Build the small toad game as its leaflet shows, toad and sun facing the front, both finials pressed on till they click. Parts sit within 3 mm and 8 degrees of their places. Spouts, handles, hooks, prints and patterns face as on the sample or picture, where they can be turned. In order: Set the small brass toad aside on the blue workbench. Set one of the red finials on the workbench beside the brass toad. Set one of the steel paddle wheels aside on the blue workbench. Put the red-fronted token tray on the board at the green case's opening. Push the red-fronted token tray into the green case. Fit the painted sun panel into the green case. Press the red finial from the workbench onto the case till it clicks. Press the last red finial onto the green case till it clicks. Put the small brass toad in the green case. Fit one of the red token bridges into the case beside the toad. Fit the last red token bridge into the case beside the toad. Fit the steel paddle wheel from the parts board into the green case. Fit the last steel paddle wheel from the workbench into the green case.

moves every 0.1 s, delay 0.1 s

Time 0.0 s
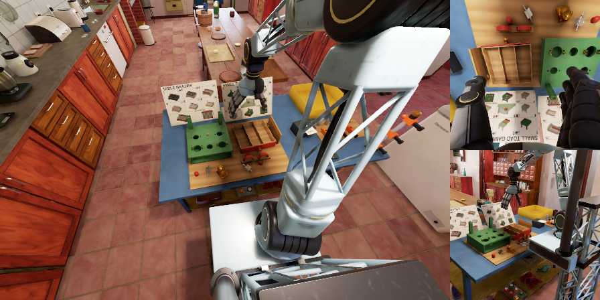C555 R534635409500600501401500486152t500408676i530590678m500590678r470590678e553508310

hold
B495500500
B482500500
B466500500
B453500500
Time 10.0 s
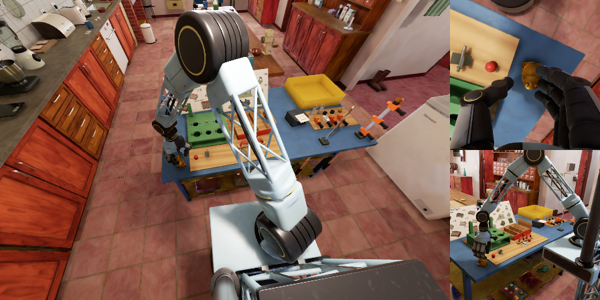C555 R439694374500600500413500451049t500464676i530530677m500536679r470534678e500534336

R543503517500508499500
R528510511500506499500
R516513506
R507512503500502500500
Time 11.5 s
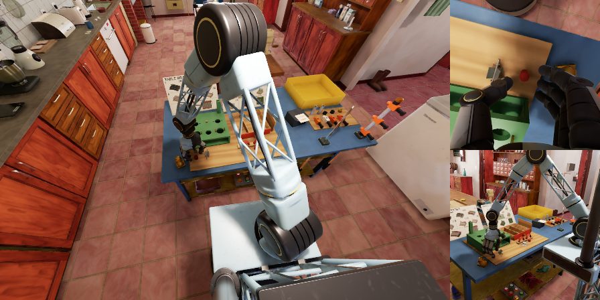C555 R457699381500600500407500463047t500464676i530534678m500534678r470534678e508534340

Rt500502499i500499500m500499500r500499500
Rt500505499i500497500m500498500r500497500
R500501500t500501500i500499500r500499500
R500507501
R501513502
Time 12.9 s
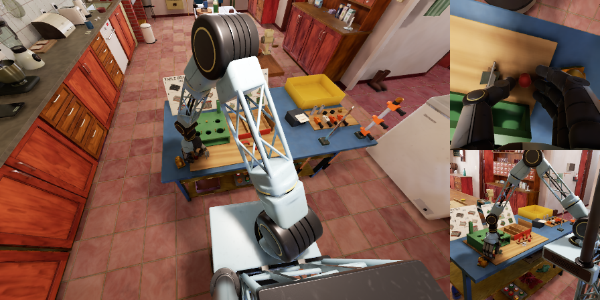C555 R457706382500600500407500464036t500469676i530528678m500529678r470529678e505538344

Rt500510500i500495500m500490500r500495500
Rt500505500i500495500m500496500r500495500
Rt500501500i500495500r500495500
Rt500502499i500499500r500499500
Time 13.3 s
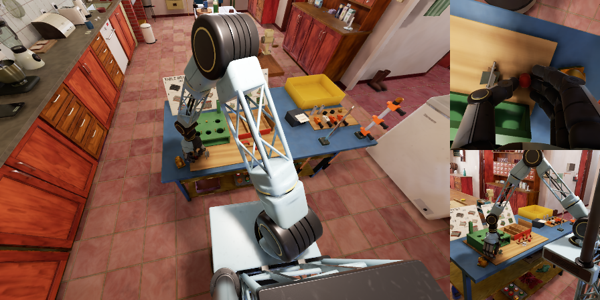C555 R457706382500600500407500464022t500476676i530522678m500522678r470522678e505538344

Rt500505498i500499499m500497499r500499499
R500499500t500507498i500499499m500496499r500499499
R497493501t500506498r500498499
R491486504500503500500t500506498i500498499m500494498r500497499
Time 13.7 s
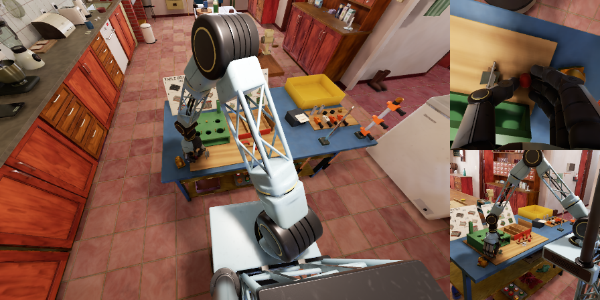C555 R457706381500600500407500464022t500478675i530519677m500523678r470519677e505538344

R480479509501513500500m500493498
R468476513500523500500i500498500
R457477517500530500500e475503485
R453484519500533500500e469509488
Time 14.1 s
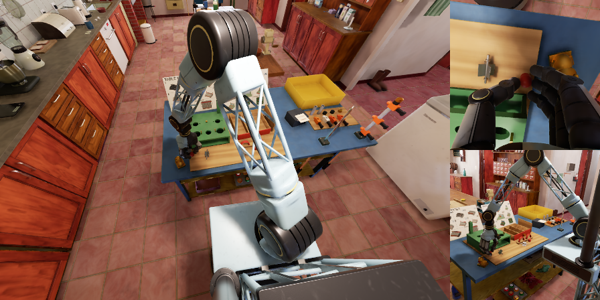C555 R450699385500600500402500480021t500479675i530517677m500523678r470517677e503536340

R459504516501525500500m500492498
R470524512501513500500
R485533507500504500500
R495527503
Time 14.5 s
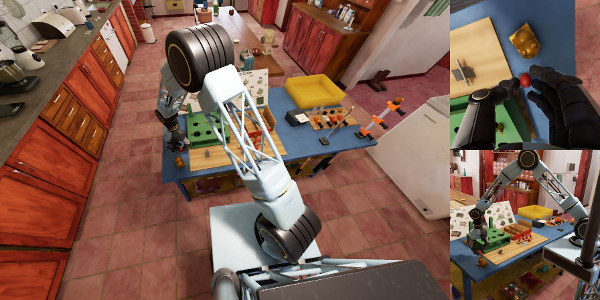C555 R434699391500600500401500514021t500479675i530517677m500523678r470516677e490543339

R501518500
R501511499
R501507500
R501504500
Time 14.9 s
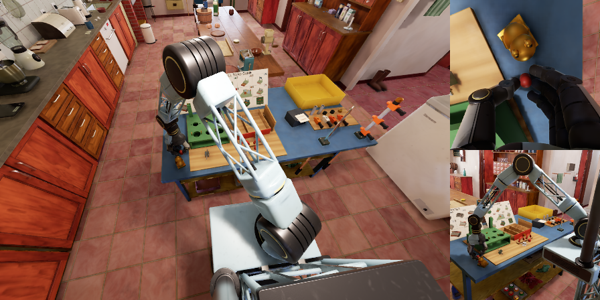C555 R432707392500600499401500515021t500479675i530517677m500523678r470516677e487549342

R501502500
hold
hold
Rt500503499m500496499
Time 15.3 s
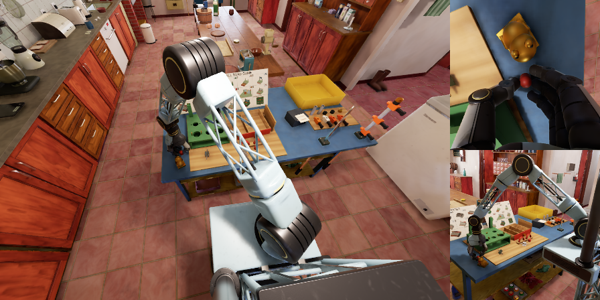C555 R432708392500600500401500515021t500479675i530517677m500523678r470516677e487550343

Rt500501500m500500501
Rt500499500i500501500m500501500r500501500
Rt500499500
R500501500t500499500i500502500m500501500r500502500
Rt500498500i500502500m500502500r500502500
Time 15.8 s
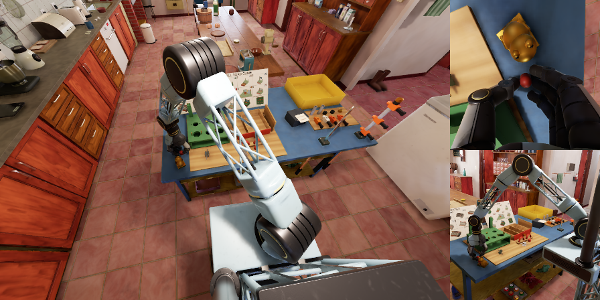C555 R432708392500600500401500515023t500478675i530517677m500524679r470517677e487550343

Rt500495500i500506500m500505500r500506500
Rt500490500i500511501m500508500r500510501
Rt500492500m500506499r500510501
Rm500502499
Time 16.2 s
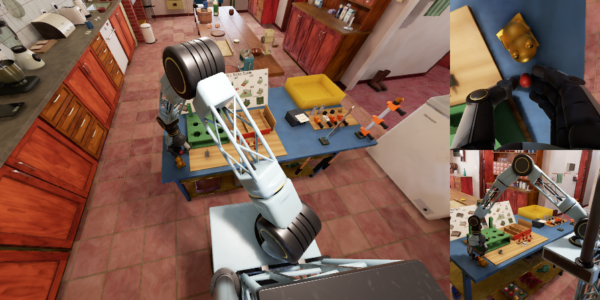C555 R432709392500600500401500515032t500473675i530522677m500529679r470522677e487550343

Ri500504500
Ri500502500m500499500r500502500
R500495500
R500487500
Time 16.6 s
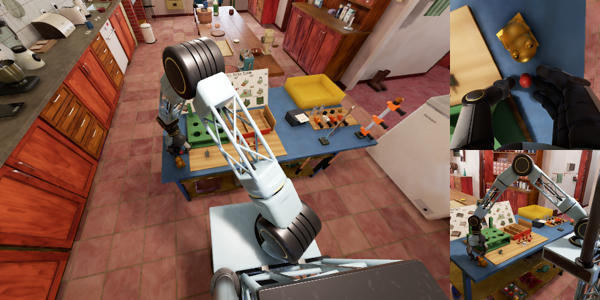C555 R432709392500600500401500515039t500468675i530530678m500531678r470529677e487550343

R501474500500499500500
R503462500500498500500
R513455498500498500500
R527455497500497500500
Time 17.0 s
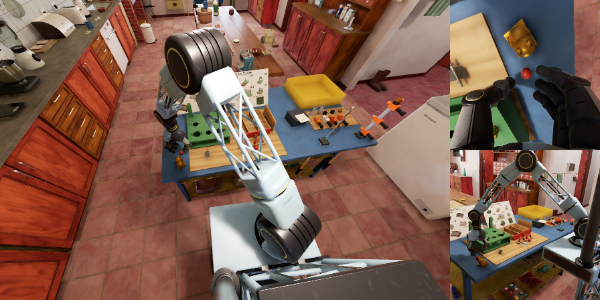C555 R433697392500600500401500513039t500468675i530530678m500530678r470530677e490544340

R543464496500496500500
R554478494500496500500
R560492493499496500500
R561502493499496500500
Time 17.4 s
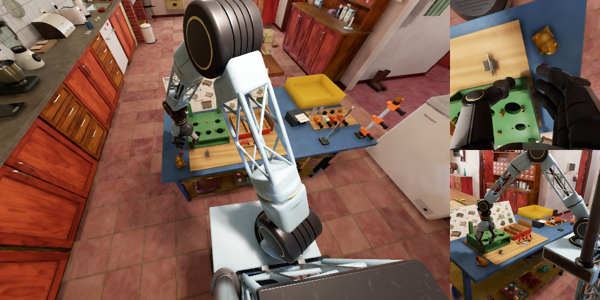C555 R451684390499600501400499508039t500468675i530530678m500530678r470530677e504531333

R556512494499496500500
R547523494500496499500
R532528497500497499500
R516527499
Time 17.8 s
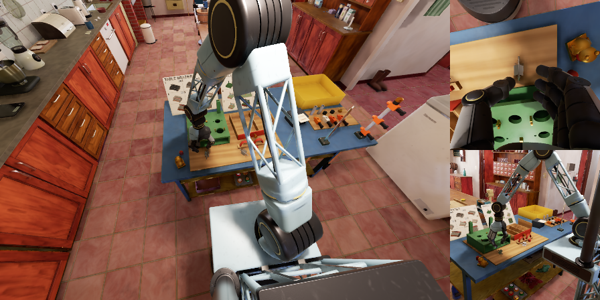C555 R472691387499600501400499502039t500468675i530530678m500530678r470530677e515527334

R505520500
R500514499
R499508500
R500506500500499500500
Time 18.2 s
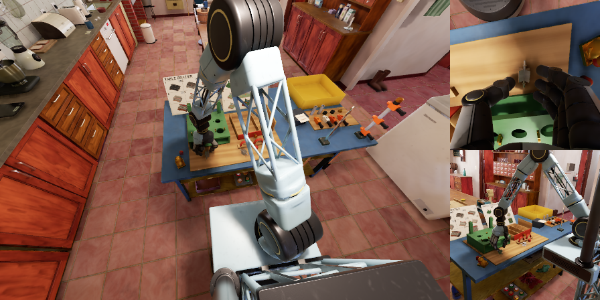C555 R475698387500600500400500502039t500468675i530530678m500530678r470530677e514531339

hold
hold
hold
hold
hold
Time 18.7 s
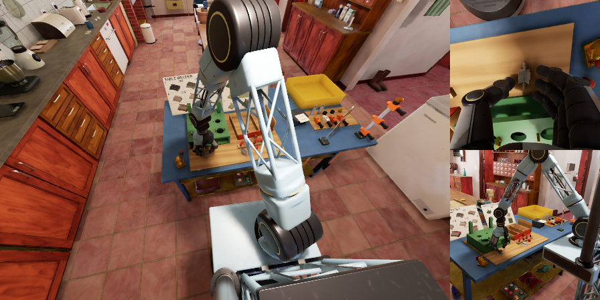C555 R475699387500600500400500501039t500468675i530530678m500530678r470530677e514531340

R501506500
R502513500
R502517501
R501515501
R500509500
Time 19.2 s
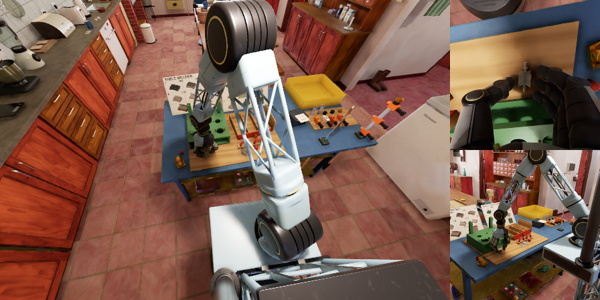C555 R475704387500600500400500501039t500468675i530530678m500530678r470530677e512534343

hold
hold
hold
Rt500503500i500497500m500497500r500498500
Rt500504500i500495500m500495500r500496500
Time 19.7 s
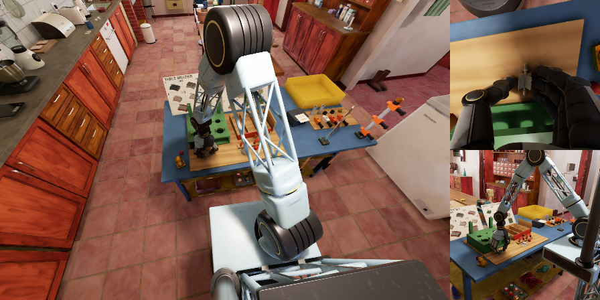C555 R475706387500600500400500501039t500468675i530530678m500530678r470530677e511535344

hold
Rt500504500i500495500m500495500r500496500
Rt500504500i500496500m500495500r500496500
Rt500504500
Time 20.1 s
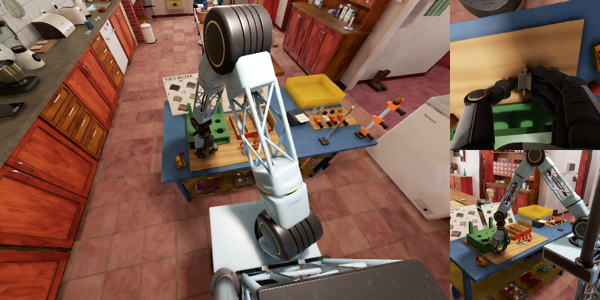C555 R475706387500600500400500501029t500472675i530524678m500525678r470525677e511535344

Rt500501500i500499500m500499500r500501500
Rt500504499i500498499m500498499r500499500
Rt500506498i500497499m500497499r500498500
Rt500507498r500497499
R500495500i500497499m500496499r500497499
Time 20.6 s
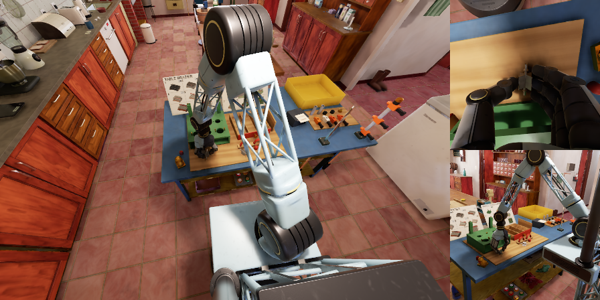C555 R475706387500600500400500501023t500476675i530521677m500522678r470523677e511535344

R500487500i500498500m500495499
R499474500e506485484
R498460501t500503499
R489453505i500499500
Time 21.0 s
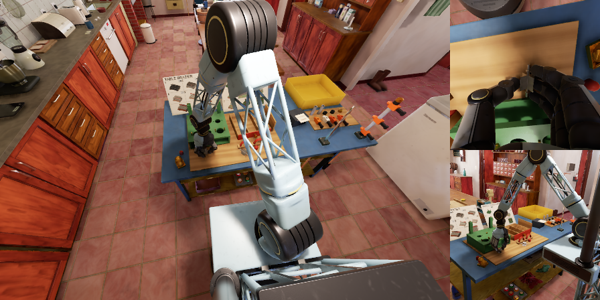C555 R475701387500600500400500501018t500479674i530519677m500521678r470521677e513532341

R475453511t500501500
R460463517t500500501i500500501r500500501
R448477521t500499501m500498500
R444489524
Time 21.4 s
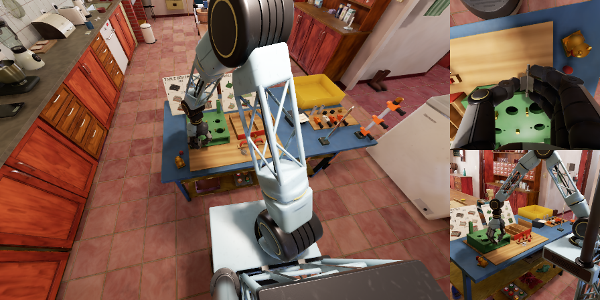C555 R466683392499600501400499501018t500479675i530518677m500521678r470521677e515526333

R442495525
R442499525500501500500
R442503524
R446514523
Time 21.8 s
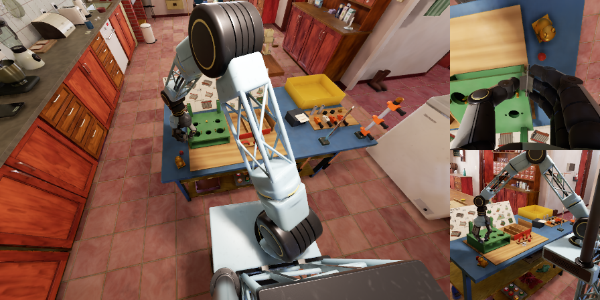C555 R442679401500600500400500501019t500478675i530519678m500520678r470521677e504535339

R454529520t500499501i500501500m500499500
R467543514
R482551508r500501500
R493548503
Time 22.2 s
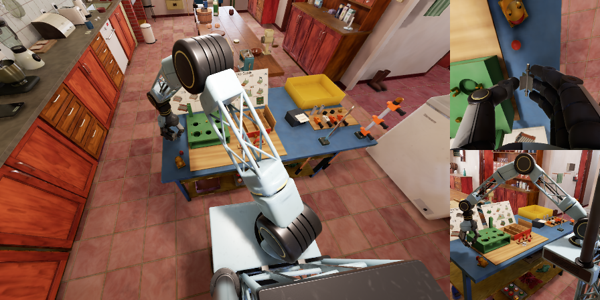C555 R423690409501600499400501502020t500477676i530519678m500520678r470521677e491551347

R499537501
R501524500
R501515500
R502509499
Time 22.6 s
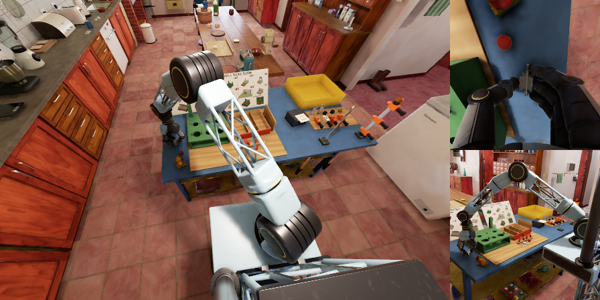C555 R421705410500600500400500502021t500476676i530519678m500520678r470522678e486560351

R501506500
hold
hold
R500500500
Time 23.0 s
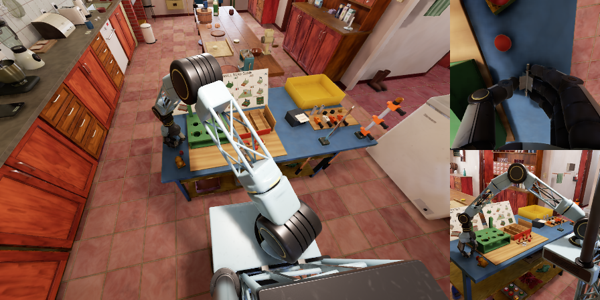C555 R421709410500600500400500502021t500476676i530519678m500520678r470522678e485562352

hold
hold
Ri500501500m500501500
Rt500497500i500504500m500504500r500503501
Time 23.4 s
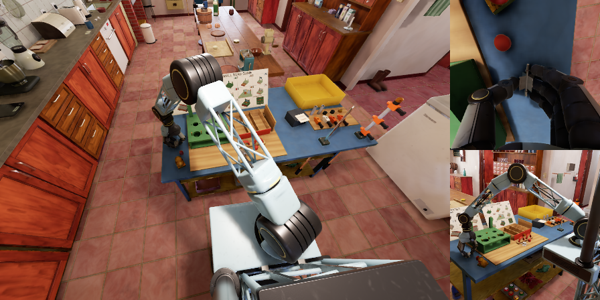C555 R421709410500600500400500502020t500476676i530519678m500520678r470522678e485562352

Rt500494500i500508500m500508500r500506501
Rt500493500i500509500m500508500r500507501
Rr500505500
Ri500503500
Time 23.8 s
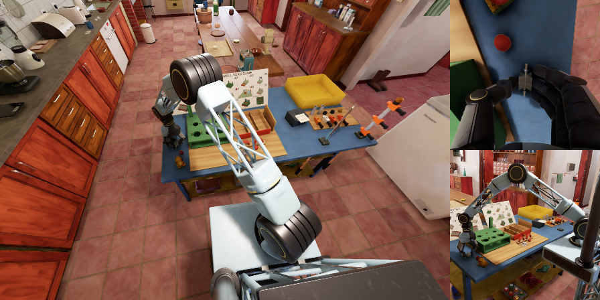C555 R421709410500600500400500502031t500472676i530526678m500526678r470526678e485562352

hold
hold
R500495500
R500486500
R501472500501499500500
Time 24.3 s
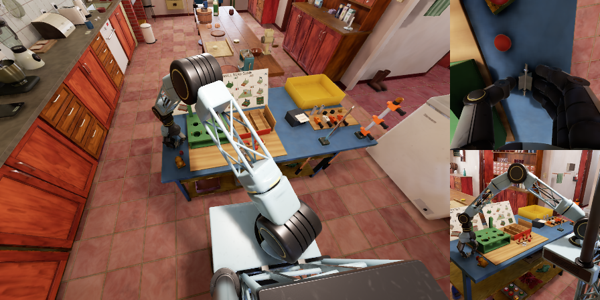C555 R421708410500600500400500502036t500469676i530529678m500529678r470529678e485561352

R502458500e507474484
R509449502502498500500e513468482
R520446504502498499500
R536455508503497499500
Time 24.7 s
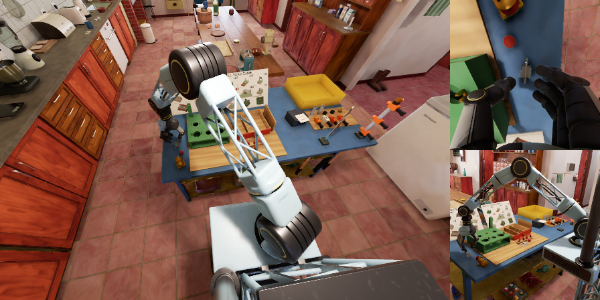C555 R422693410500600502400500500036t500469676i530529678m500529678r470529678e489552346

R550469512502497500500
R558484514502497500500
R563494516503496500500
R563499514503496500500
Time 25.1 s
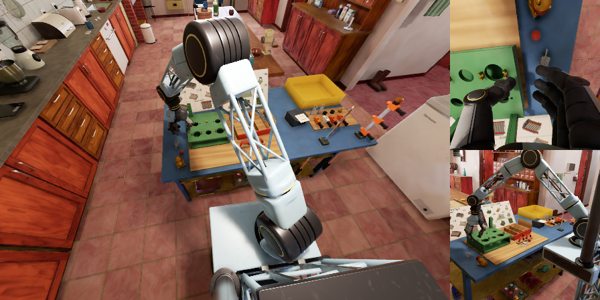C555 R441679415499600506400500496036t500469676i530529678m500529678r470529678e502539343

R563500514503496500500
R563501515503496500500
R563501515504496500500
R563501515504496500500
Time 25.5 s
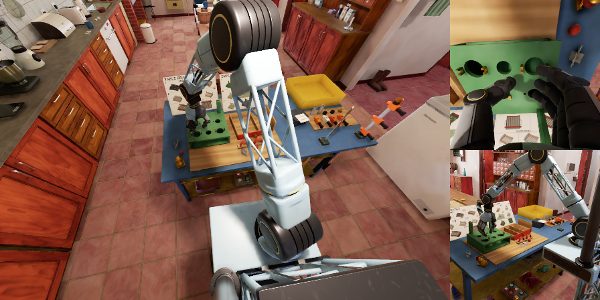C555 R466679421498599510401499490036t500469676i530529678m500529678r470529678e516532343

R563500515504496500500
R564500515503496500500
R564500515503496500500
R563500515503496500500
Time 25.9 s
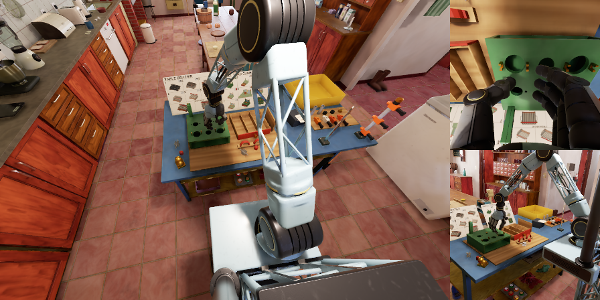C555 R492679427497599516401500484036t500469676i530529678m500529678r470529678e531529343

R563501514503497500500
R563501515503497501500
R563501515503497501500
R561505514503497500500
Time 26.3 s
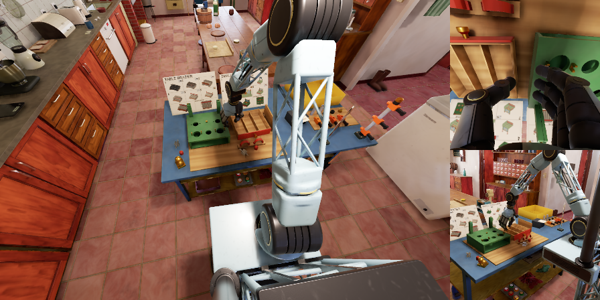C555 R518679434496598520402500479036t500469676i530529678m500529678r470529678e547527344

R557511513502497500500
R544517511502498500500e526511511
R528521507e514511512
R511520503501499500500e504510511
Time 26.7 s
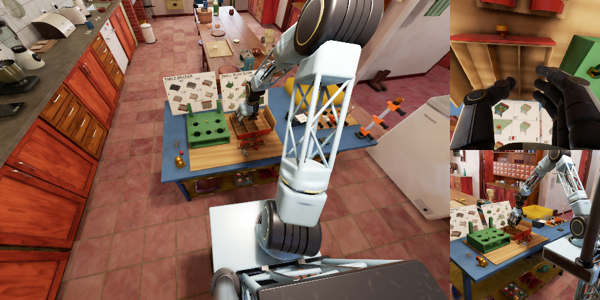C555 R541683439494597523403500475036t500469676i530529678m500529678r470529678e561530347

R503515500
R501509500
R500506499
R499504500
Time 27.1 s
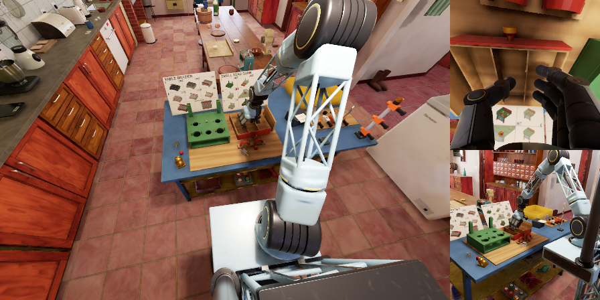C555 R544690440494597523403500474036t500469676i530529678m500529678r470529678e562534351

hold
hold
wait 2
Rt500503500i500498500m500498500r500498500
Rt500506500i500495500m500494500r500495500
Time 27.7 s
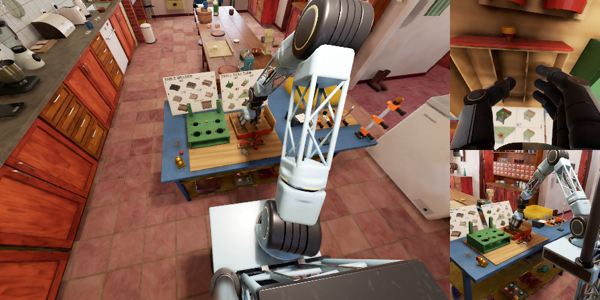C555 R544691440494597523403500474036t500469676i530529678m500529678r470529678e562534352

Rr500495500
Rt500505500i500495500m500494500r500495500
Rt500503499i500499500m500499500r500499500
Rt500506498i500498499m500497499r500497499
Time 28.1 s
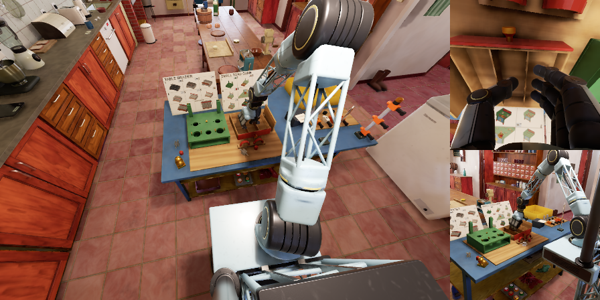C555 R544691440494597523403500474024t500475676i530524678m500523678r470523678e562534352

R500501500t500501500i500500501m500499500r500499500
R499507499i500498500r500498500
R498515499r500499500
R498521499
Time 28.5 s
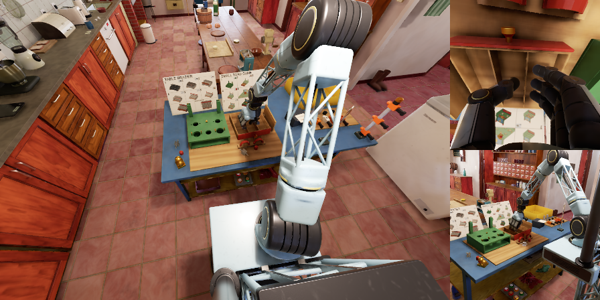C555 R544693440494597523403500474022t500477676i530523678m500522678r470522678e562534352

R499524499
R500523499
R500520499
R500512500
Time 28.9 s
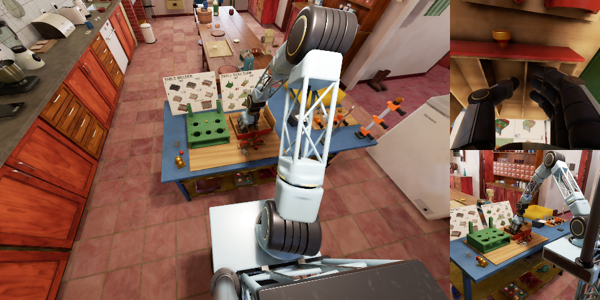C555 R543702439494597523403500474022t500476676i530522678m500522678r470521678e561539357

hold
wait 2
Rt500502500i500498500m500498500r500499500
Rt500506500i500495500m500495500r500495500
Rm500495500
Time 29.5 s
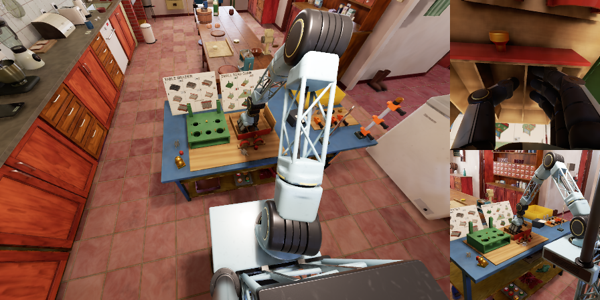C555 R543704440494597523403500474021t500477676i530521678m500522678r470521678e561541359

Rt500506500i500495500m500495500r500495500
Rt500506500i500495500m500494500r500495500
Rt500505500i500495500m500495500r500495500
Rt500506500i500495500m500494500r500495500
